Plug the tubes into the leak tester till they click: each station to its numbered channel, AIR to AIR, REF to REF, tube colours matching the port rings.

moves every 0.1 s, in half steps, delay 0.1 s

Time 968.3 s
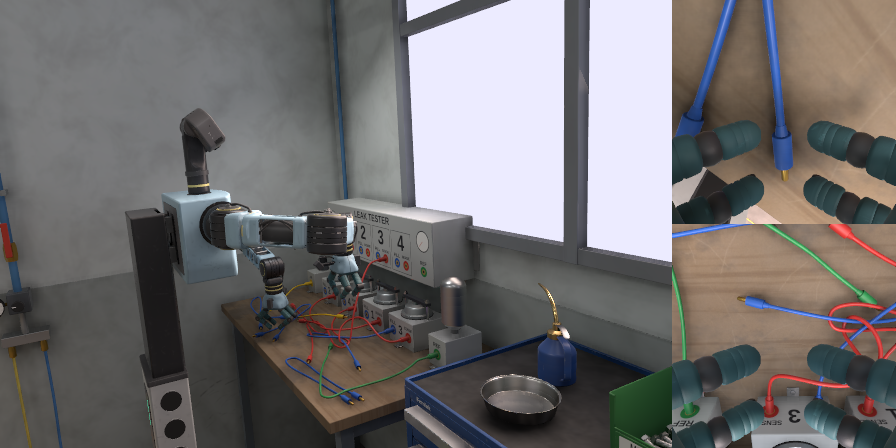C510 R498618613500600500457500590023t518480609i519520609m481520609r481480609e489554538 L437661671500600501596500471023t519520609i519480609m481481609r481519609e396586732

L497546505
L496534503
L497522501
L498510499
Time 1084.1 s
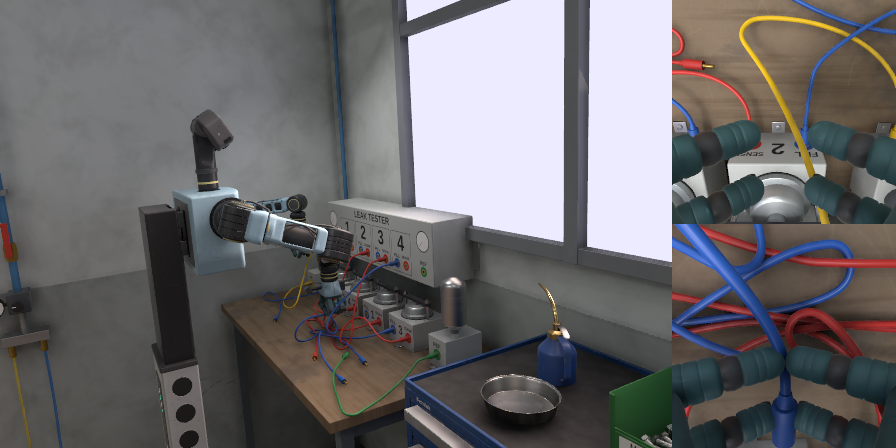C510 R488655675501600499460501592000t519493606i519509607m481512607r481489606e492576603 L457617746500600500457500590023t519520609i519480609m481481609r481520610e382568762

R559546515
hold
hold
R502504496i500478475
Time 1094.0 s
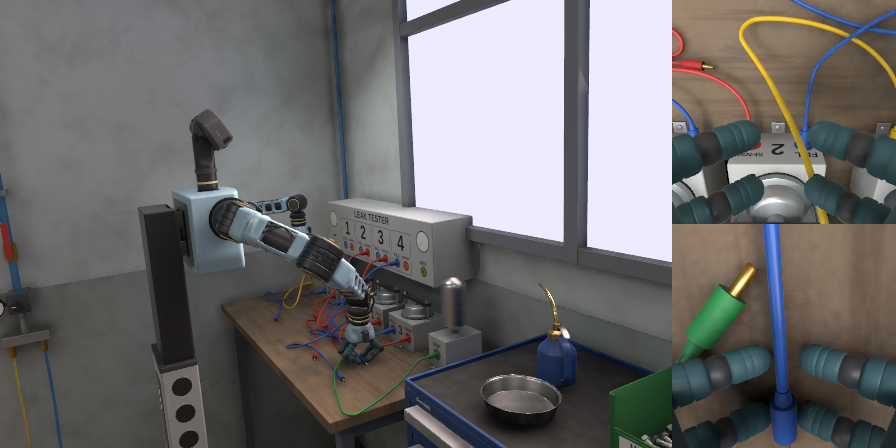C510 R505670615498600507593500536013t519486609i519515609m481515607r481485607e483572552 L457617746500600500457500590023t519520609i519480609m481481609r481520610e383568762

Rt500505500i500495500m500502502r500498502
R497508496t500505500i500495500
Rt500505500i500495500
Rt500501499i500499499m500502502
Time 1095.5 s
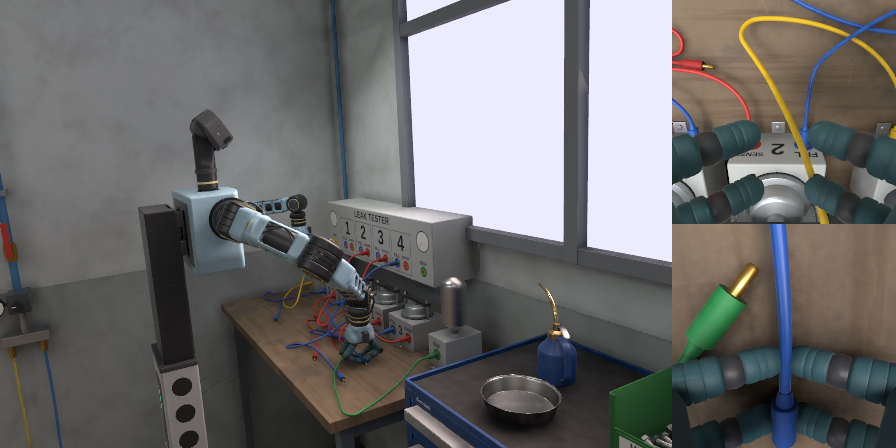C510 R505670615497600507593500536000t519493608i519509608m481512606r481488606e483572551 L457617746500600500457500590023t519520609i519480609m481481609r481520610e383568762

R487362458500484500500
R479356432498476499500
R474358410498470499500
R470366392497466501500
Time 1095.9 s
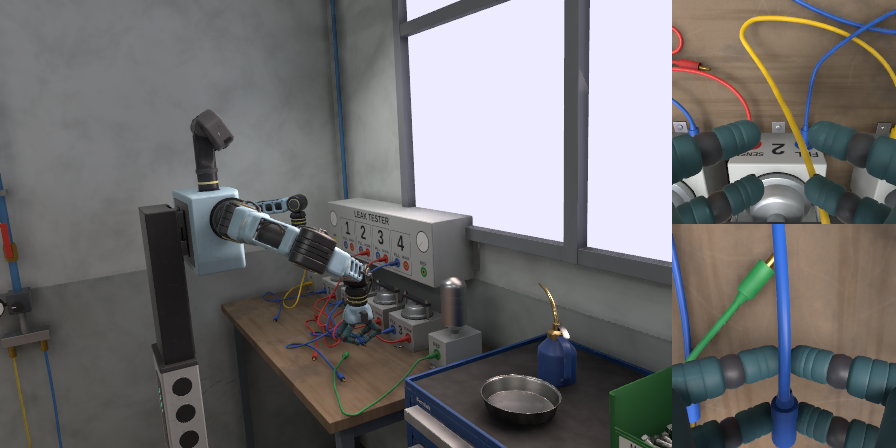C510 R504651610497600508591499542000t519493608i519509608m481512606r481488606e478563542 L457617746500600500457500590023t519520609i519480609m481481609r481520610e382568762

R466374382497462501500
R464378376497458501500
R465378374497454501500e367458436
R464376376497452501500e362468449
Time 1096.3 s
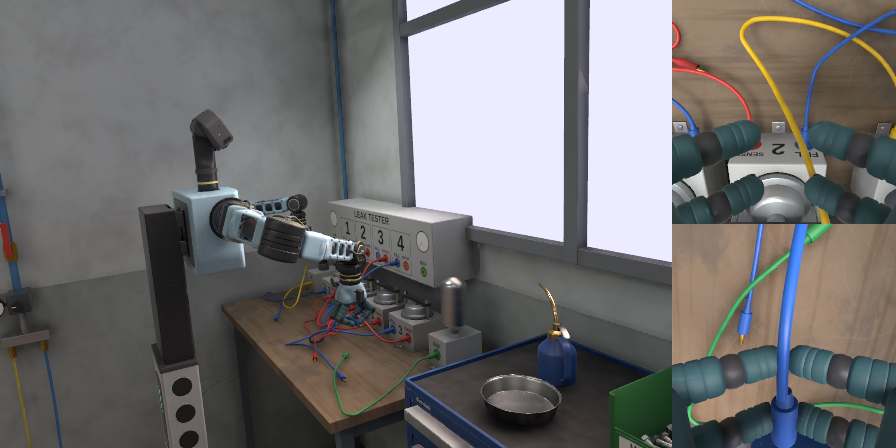C510 R500631592497600506581499558000t519493608i519509608m481512606r481488606e461553528 L457617745500600500457500590023t519520609i519480609m481481609r481520610e383568762

R465378388497450501500
R471386440497448501500
R483400503496446498500
R498432574496444498500
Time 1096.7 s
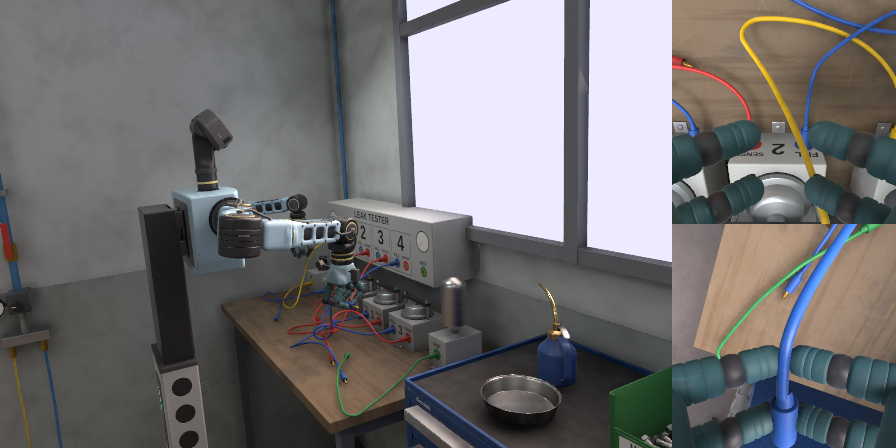C510 R495612575497600504564499577000t519493608i519509608m481512606r481488606e441549521 L457617745500600500457500590023t519520609i519480609m481481609r481520610e383568762

R511464625496444498500
R518488655496444498500
R519500669499444497500
R519504673500444496500
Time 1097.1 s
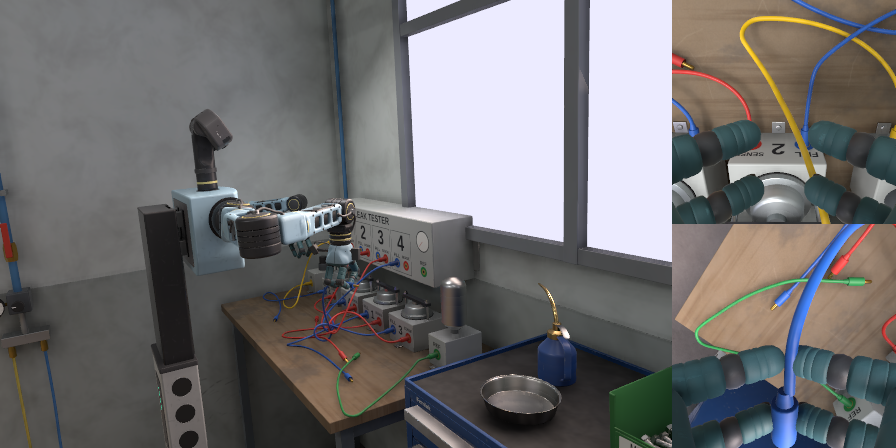C510 R496604590498600500538500592000t519493608i519509608m481512606r481488606e456550525 L457617746500600500457500590023t519520609i519480609m481481609r481520610e383568762

R516506674502446496500
R517508677502446496500
R517508677502448496500e618518652
R519508678502450496500
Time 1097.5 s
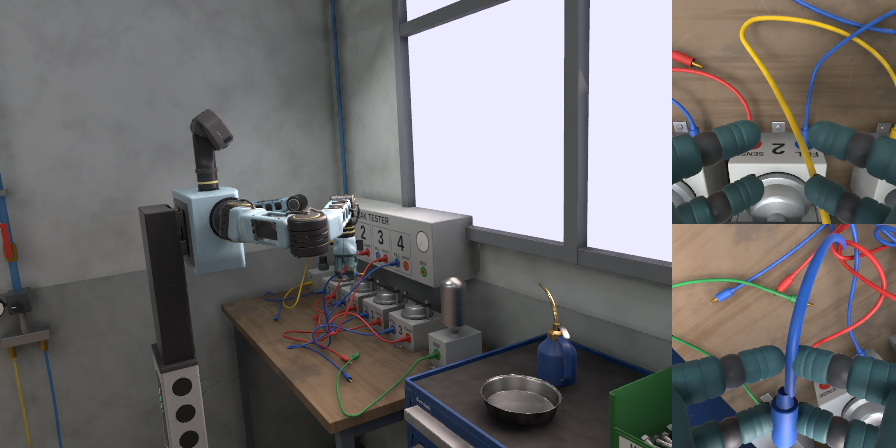C510 R500605617499600499510501600000t519493608i519509608m481512606r481488606e481555543 L457617745500600500457500590023t519520609i519480609m481481609r481520610e383568762

R520506676503450495500
R520506676503452495500
R520506676503456495500
R521506674504460495500
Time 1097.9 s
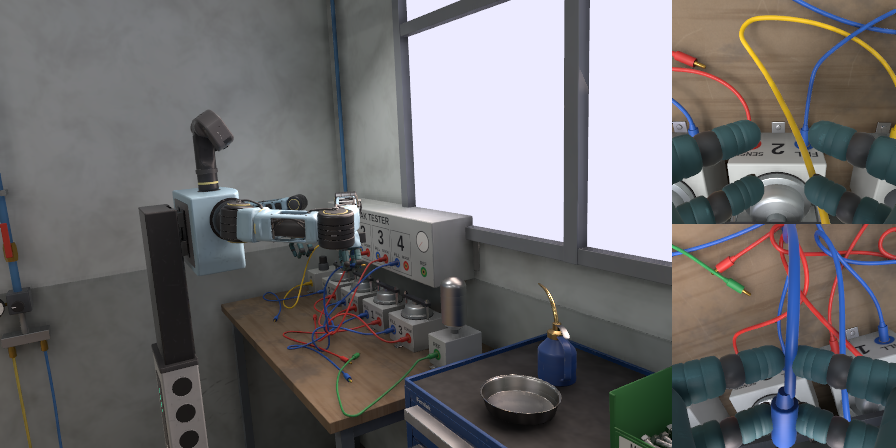C510 R503606644500600499483501599000t519493608i519509608m481512606r481488606e495557568 L457617746500600500457500590023t519520609i519480609m481481609r481520610e383568762

R521508672504462495500
R526512663504466495500
R533518649504472495500e480498652
R543526618504480497500e473500629
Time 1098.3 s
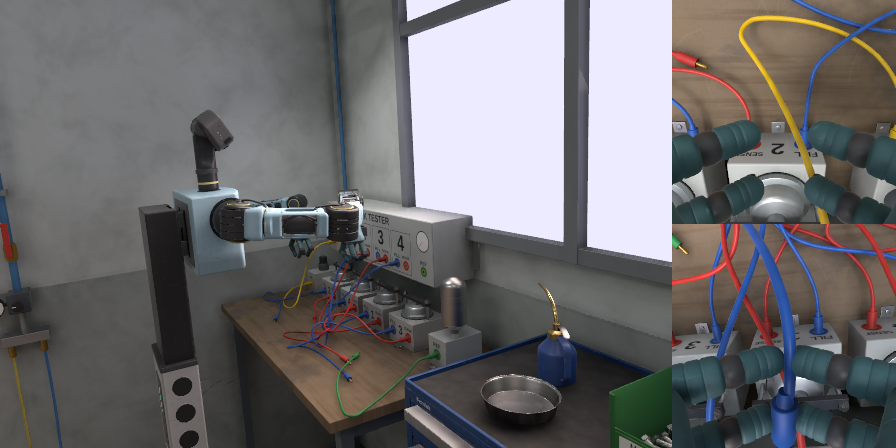C510 R507607671502600500463501593000t519493608i519509608m481512606r481488606e497558595 L457617746500600500457500590023t519520609i519480609m481481609r481520610e382568762

R550532586504488497500e472502600
R540526550
hold
R513506506
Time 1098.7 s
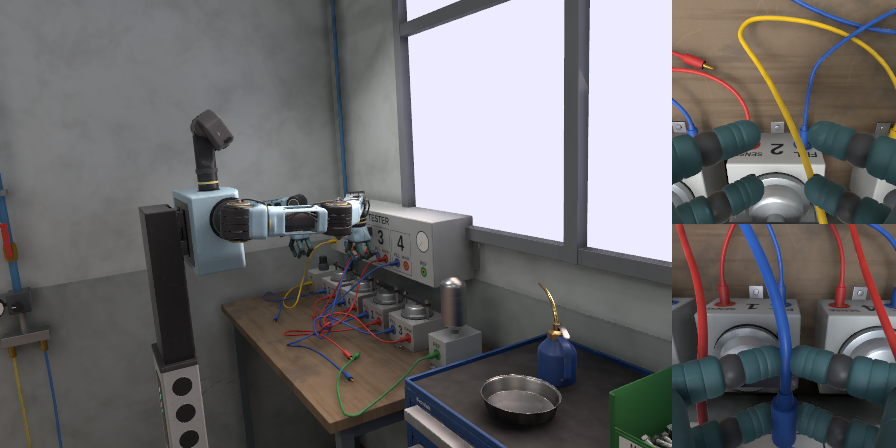C510 R514612688502600501454500589000t519493608i519509608m481512606r481488606e493558612 L457617746500600500457500590023t519520609i519480609m481481609r481520610e382568762

hold
R501500498501500498500
hold
hold
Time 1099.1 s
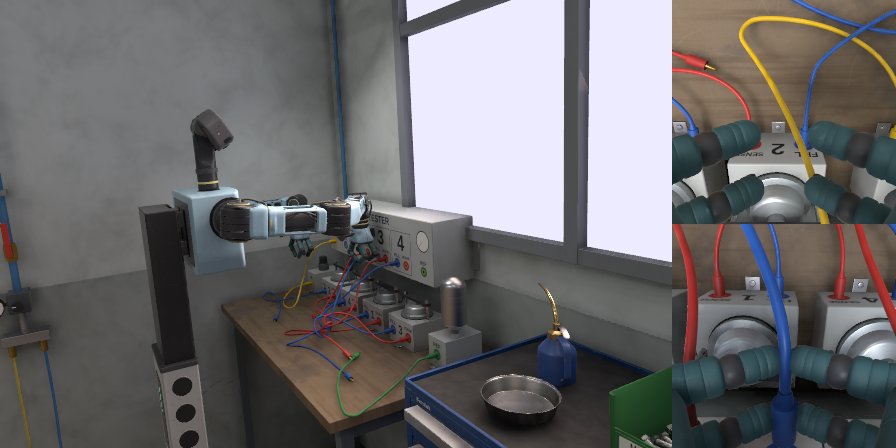C510 R515613689503600501454500589000t519493608i519509608m481512606r481488606e493558614 L457617746500600500457500590023t519520609i519480609m481481609r481520610e382568762

R505498498501500498500
R512498499502500496500
R515498501
R516498503
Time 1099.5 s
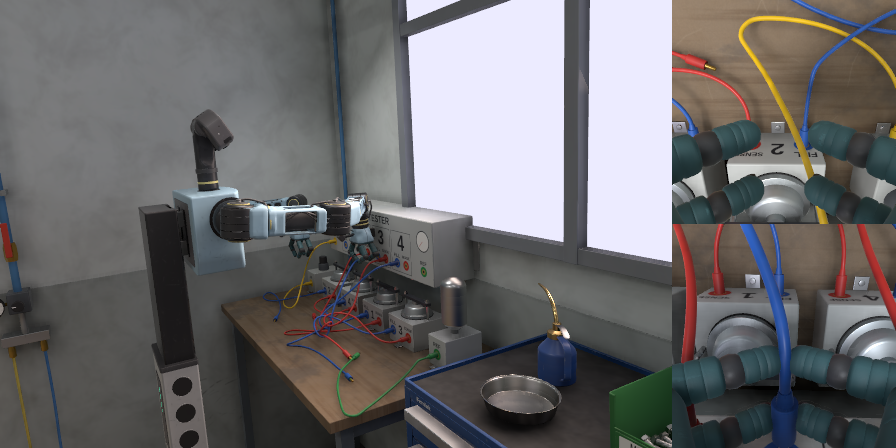C510 R516613689504600502454500589000t519493608i519509608m481512606r481488606e493558614 L457617746500600500457500590023t519520609i519480609m481481609r481520610e382568762

R517498506
R517498506
R519498507502500496500
R519498507503500495500
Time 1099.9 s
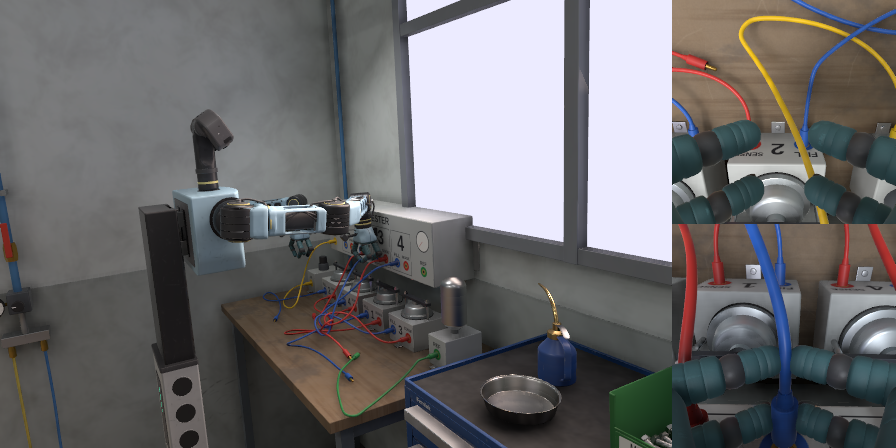C510 R519613690505600502454500589000t519493608i519509608m481512606r481488606e492558616 L457617746500600500457500590023t519520609i519480609m481481609r481520610e382568762

R522498506503500495500
R522500509502500496500
R524498509
R526498510
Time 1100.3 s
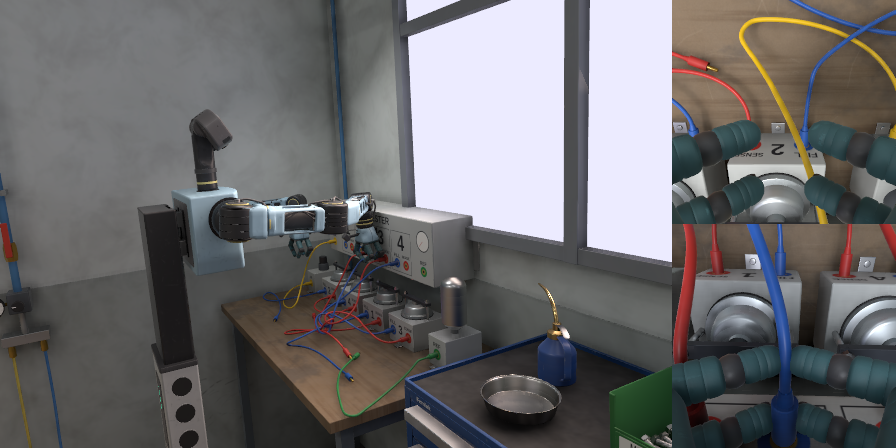C510 R521613691507600503454501589000t519493608i519509608m481512606r481488606e491558617 L457617746500600500457500590023t519520609i519480609m481481609r481520610e382568762

hold
hold
Rr500522477
hold
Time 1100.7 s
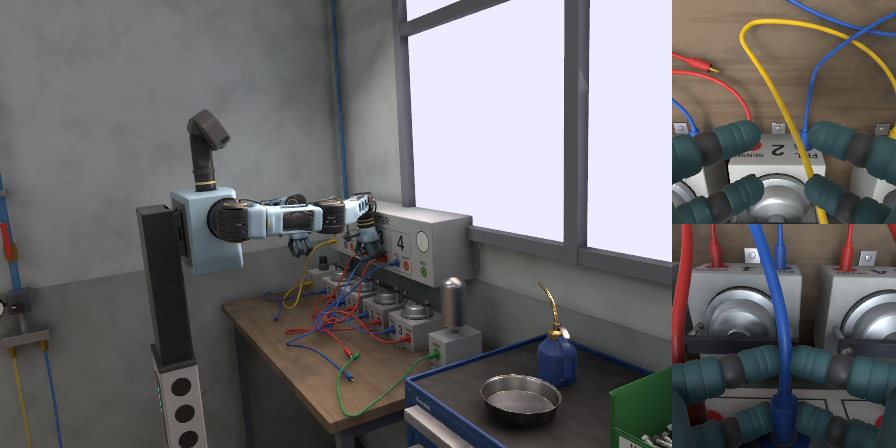C510 R522613692508600503454501589000t519493608i519509608m481512606r481488606e490558619 L456617745500600500457500590023t519520609i519480609m481481609r481520610e383568762

hold
R507500499t500515485i500478476m500480480r500520480 L503502493500480500500
R496500494t500505493i500488489m500489491r500512491 L501502485500458500500
R494498495t500493499i500504499m500502500r500498500 L500500482499432502500
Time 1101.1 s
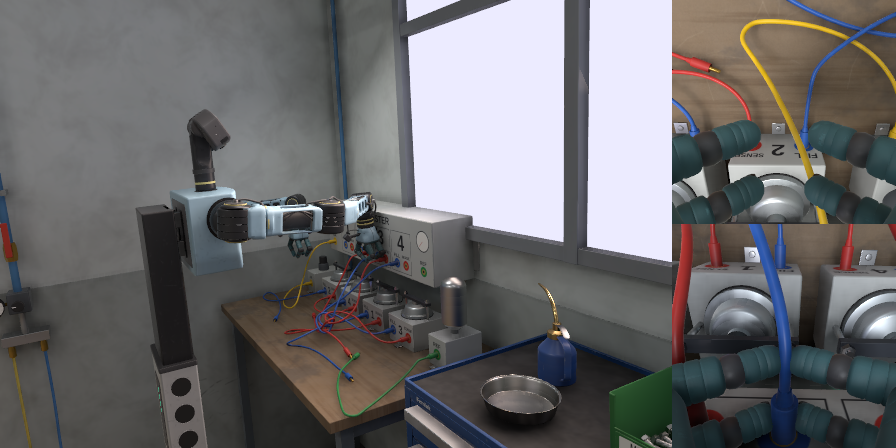C510 R522613692508600504454501589000t519493608i519509608m481512606r481488606e491558619 L456617745500600500455500589023t519520609i519480609m481481609r481520610e383568762

R494498495t500488502i500510502m500508503r500493503 L500500487499414502500
R494498495t500488502i500513502m500509503r500492503 L497498488500404500500
R490496493i500510502m500508503r500492503 L494498490500398500500
R485488490t500498500i500504501m500503501r500497501 L494496490500396500500
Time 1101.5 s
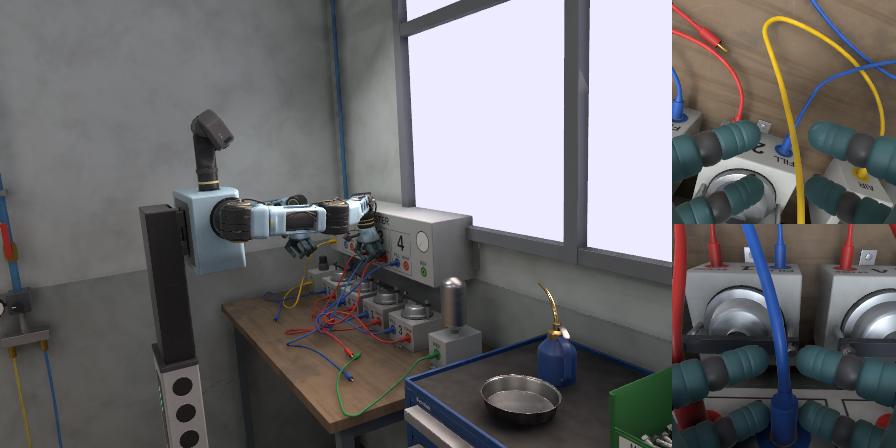C510 R522613692508600503454501589017t519482609i519516608m481517608r481483608e492558617 L457617743500600500424500564023t519520609i519480609m481481609r481520610e383569762

R483476485 L494496490500396500500
R475456473m500499500 L494496484500408500500
R464440454 L495496478502424501500
R456446417e529482407 L494496480500450500500
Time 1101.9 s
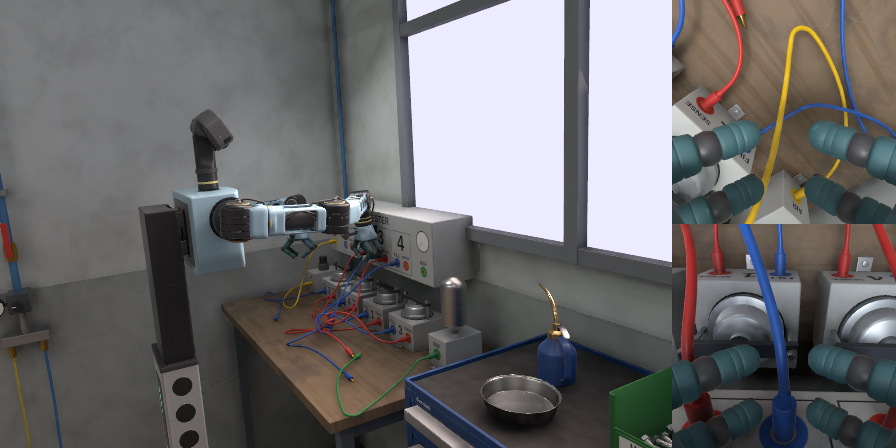C510 R519610690508600503454501589024t519480609i519520609m481521609r481480610e493557615 L456617742500600500401500515023t519520609i519480609m481481609r481520610e382570761

R449466380499500502500e530486373 L496496485500472500500
R449494349498500504500e524500349
R448514335497502507500
R451526330496502509500
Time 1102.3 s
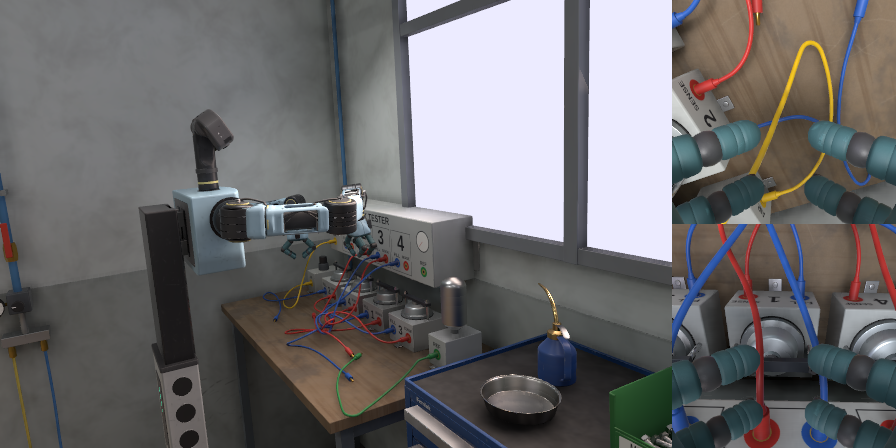C510 R513604675508600504454500589024t519480609i519520609m481520609r481480610e497555597 L455617740500600499400500493023t519520609i519480609m481481609r481520610e382570761

R453530331496502509500
R453532331496502509500 L498500499
R453532331496502509500
R450532332496502509500
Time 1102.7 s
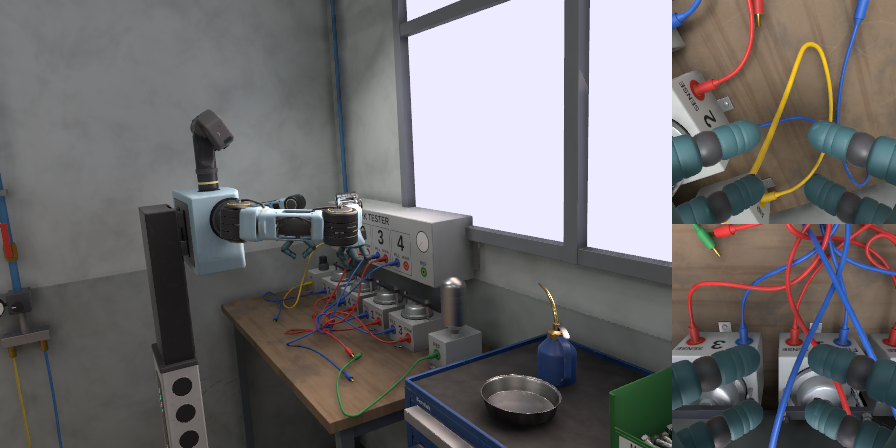C510 R506608650505600503455500589024t519480609i519520609m481520609r481480610e496557572 L456617740500600499400500493023t519520609i519480609m481481609r481520610e383570761

R450532332
R451532334497502507500
R455530341
R459528358496502505500
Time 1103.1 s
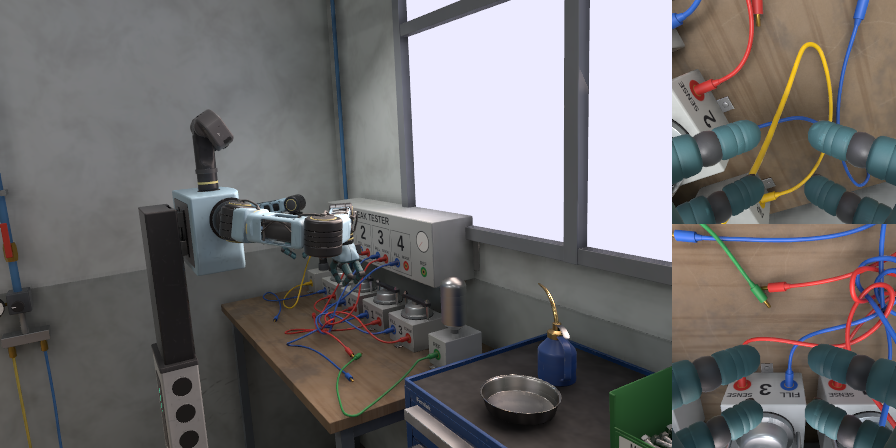C510 R499613624502600502456499590024t519480609i519520609m481520609r481480610e484558547 L455617740500600499400500493023t519520609i519480609m481481609r481520610e382571761

R464522381
R474514421
hold
R493504483499500502500
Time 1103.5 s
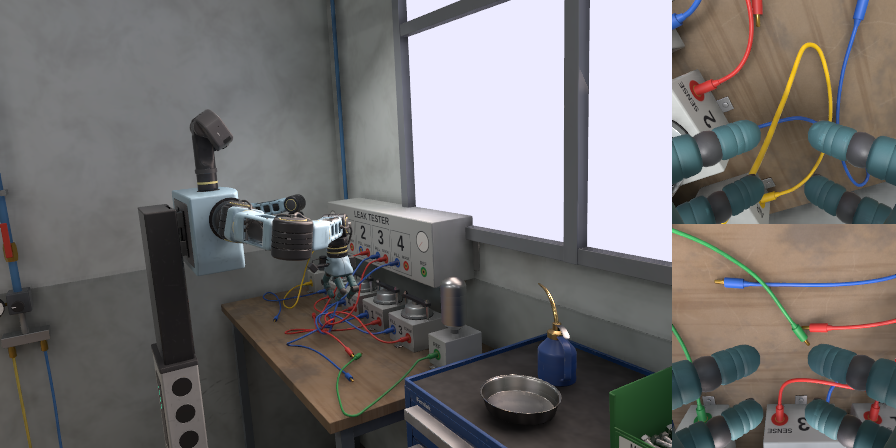C510 R493617604500600501456500590024t519480609i519520609m481520609r481480610e468554532 L455617739500600500400500493023t519520609i519480609m481481609r481520610e383571761

hold
hold
hold
hold
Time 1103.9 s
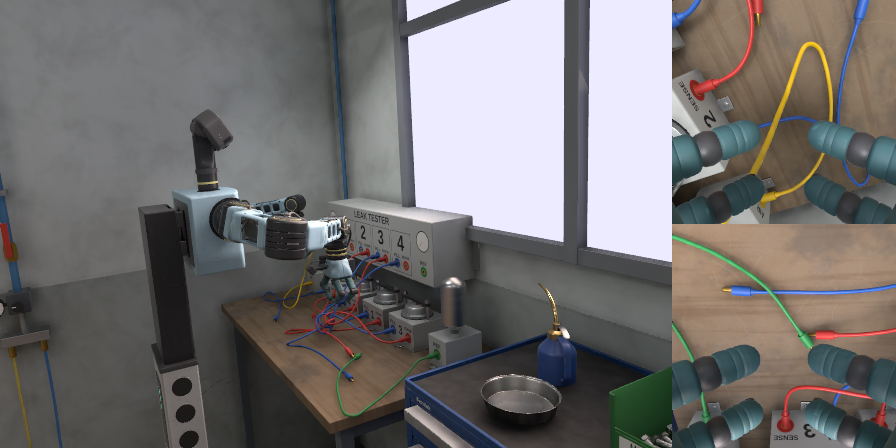C510 R493618602499600500456499590024t519480609i519520609m481520609r481480610e466554531 L456617740500600500400500493023t519520609i519480609m481481609r481520610e383571761

hold
hold
R498498499 L496500500
hold
L496498500
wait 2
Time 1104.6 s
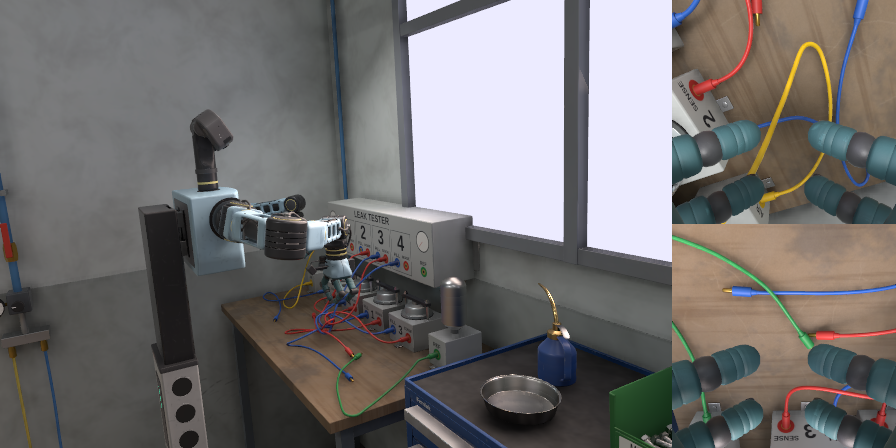C510 R493617602499600500456500590024t519480609i519520609m481520609r481480610e466554531 L455617740500600500400500493023t519520609i519480609m481481609r481520610e382570761

B502496500
R498500499 B506486500
B511471501
L506498492502500501500 B517458501
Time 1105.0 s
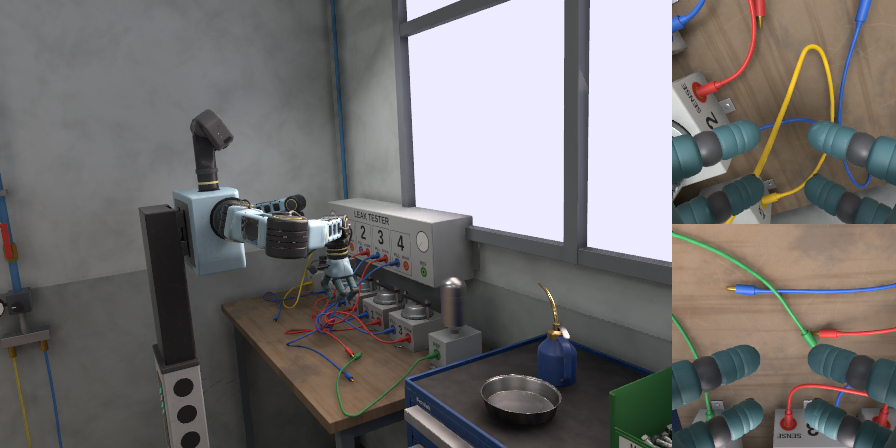C510 R495617601500600500456500590024t519480609i519520609m481520609r481480610e468554529 L457617738500600499400500493023t519520609i519480609m481481609r481520610e384570760

B520450500
B521448500
B519452501
B515462501
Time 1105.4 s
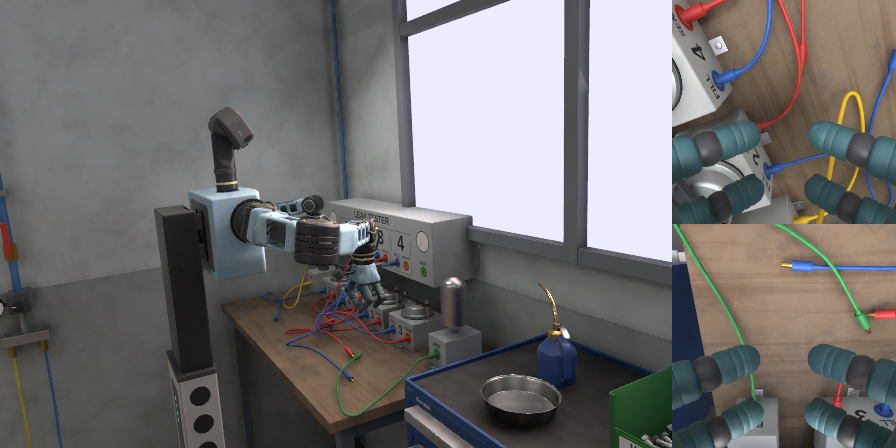C510 R513618584499600500456499590024t519480609i519520609m481520609r481480610e483554515 L475617721499600500400499493023t519520609i519480609m481481609r481520610e400571745

B509476500
hold
hold
hold
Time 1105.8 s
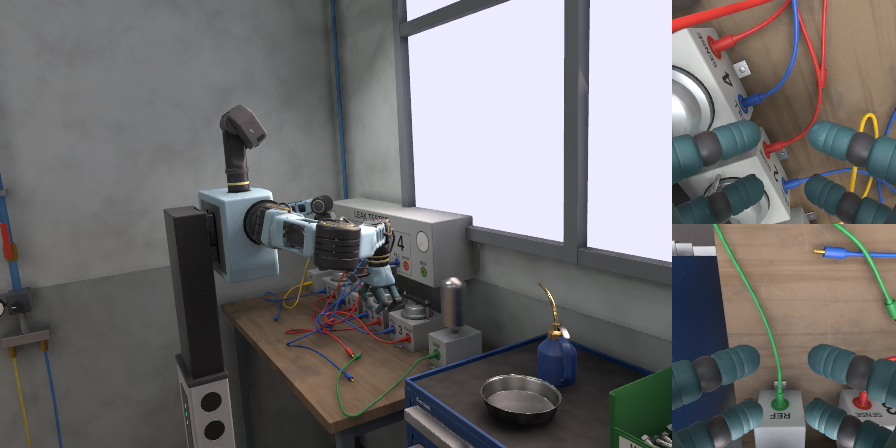C510 R519618578499600500456499590024t519480609i519520609m481520609r481480610e493554507 L481616715499600500400499493023t519520609i519480609m481481609r481520610e408570737

hold
hold
hold
hold
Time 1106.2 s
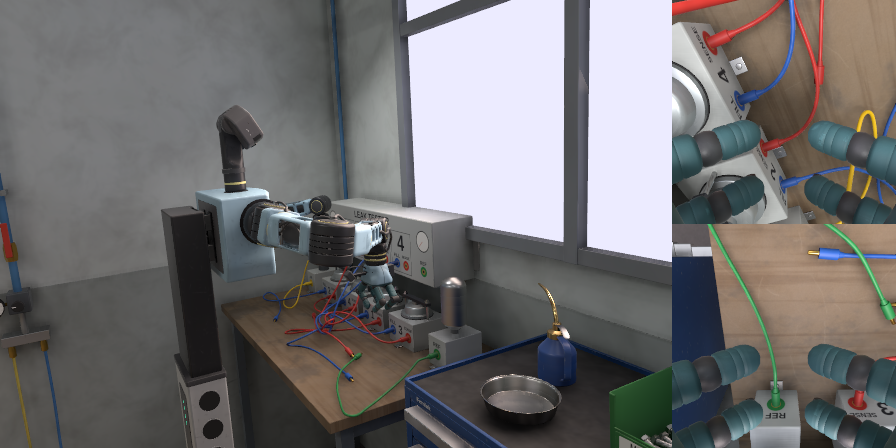C510 R519617579499600500456500590024t519480609i519520609m481520609r481480610e492554507 L481617716500600500400500493023t519520609i519480609m481481609r481520610e408571738

hold
hold
hold
hold
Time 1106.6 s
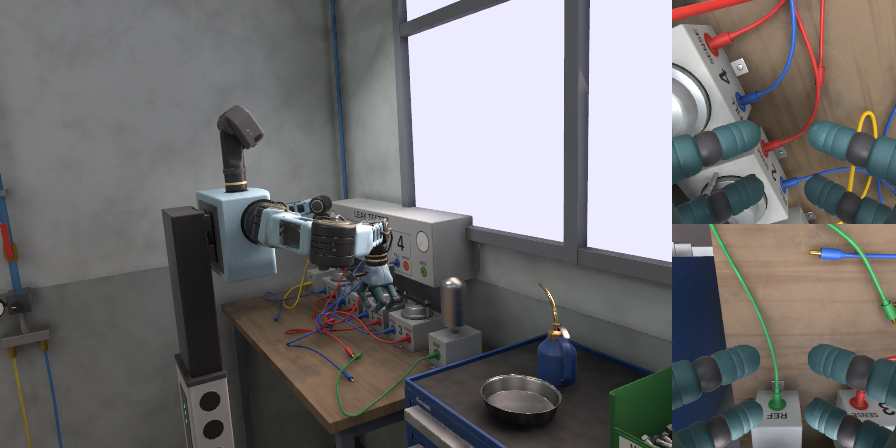C510 R518617579499600500456500590024t519480609i519520609m481520609r481480610e492554507 L481617716500600500400500493023t519520609i519480609m481481609r481520610e408570738

L498500499
hold
hold
L482522496
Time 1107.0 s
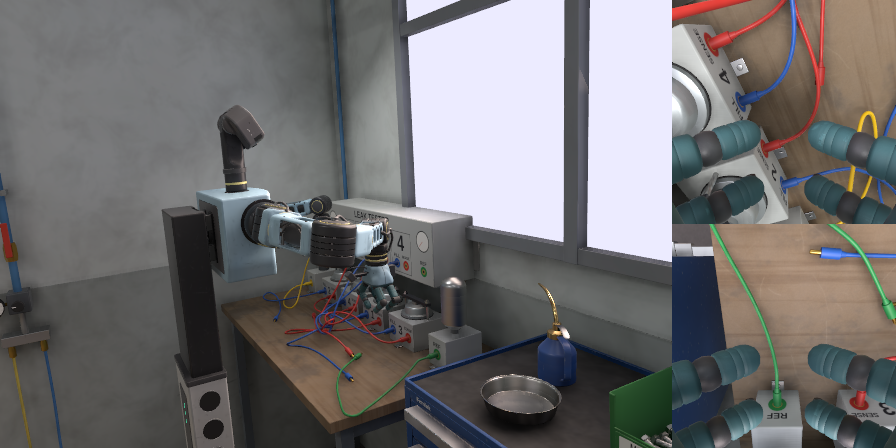C510 R519618578499600500456500590024t519480609i519520609m481520609r481480610e492554507 L481617716500600500400500493023t519520609i519480609m481481609r481520610e408570738

L461554492
L436590489
L418616487
L408630484
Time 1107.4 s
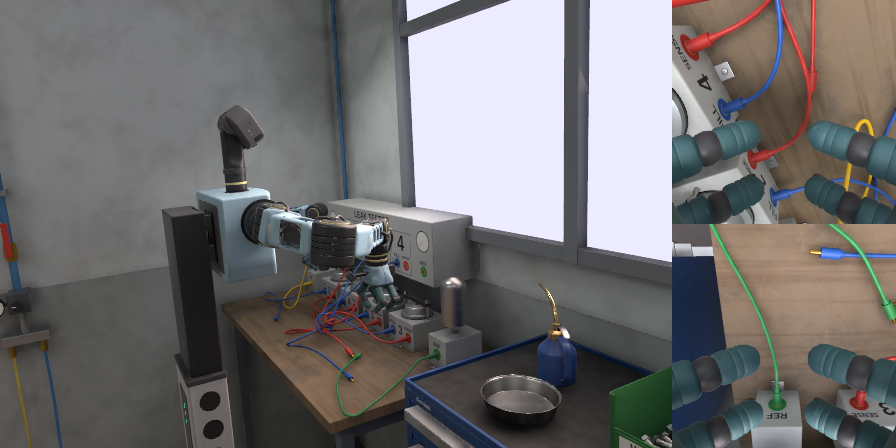C510 R519618578499600500456500590024t519480609i519520609m481520609r481480610e492554507 L475626715500600500400500493023t519520609i519480609m481481609r481520610e403571738

L403636484
L410626483
L420610486
L443578490
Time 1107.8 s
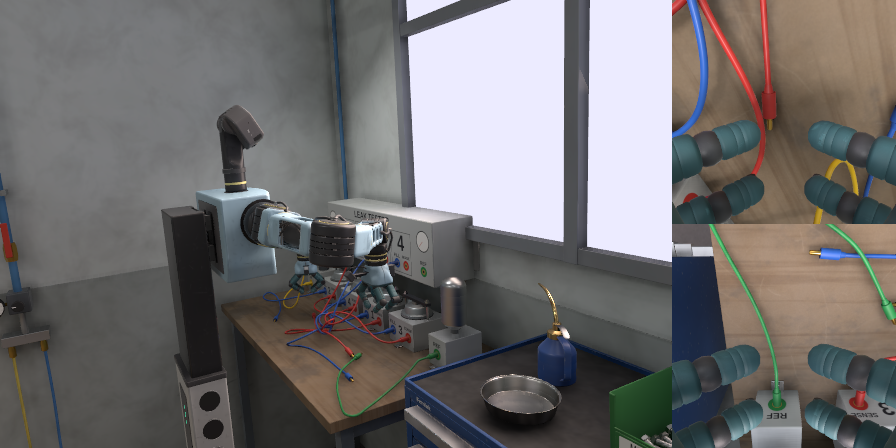C510 R519617579499600500456500590024t519480609i519520609m481520609r481480610e492554507 L461646713500600500400500493023t519520609i519480609m481481609r481520610e393571737

L466544492
hold
hold
hold
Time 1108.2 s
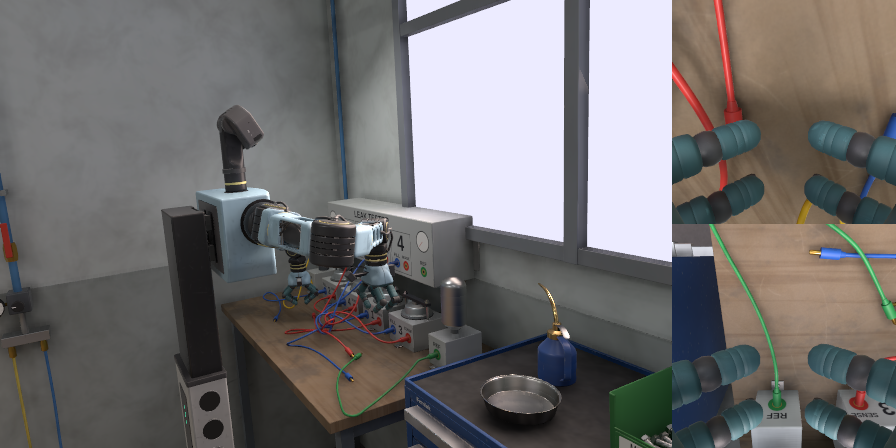C510 R519617579499600500456500590024t519480609i519520609m481520609r481480610e492554507 L456654712500600500400500493023t519520609i519480609m481481609r481520610e389571736

L498500499
hold
hold
hold
L500500500
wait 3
L498522486501498498500
L500544473501496498500
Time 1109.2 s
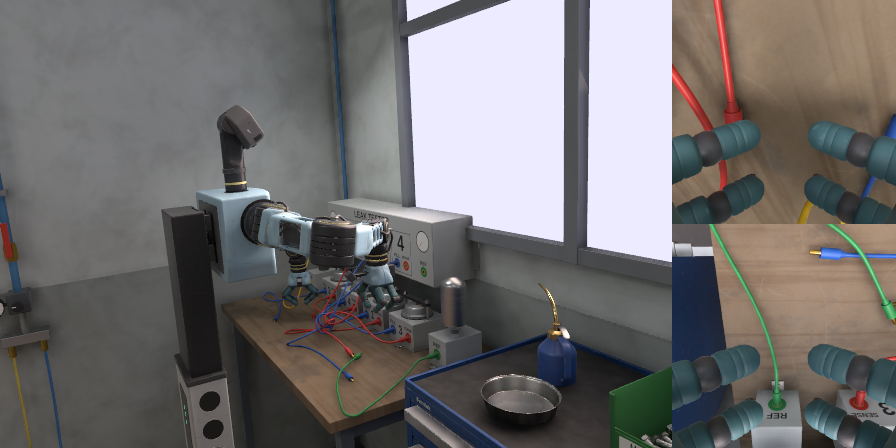C510 R519617579499600500456500590024t519480609i519520609m481520609r481480610e492554507 L456654712500600500400500493023t519520609i519480609m481481609r481520610e389571736

L502558472
L507558481
L517544493
L525530499
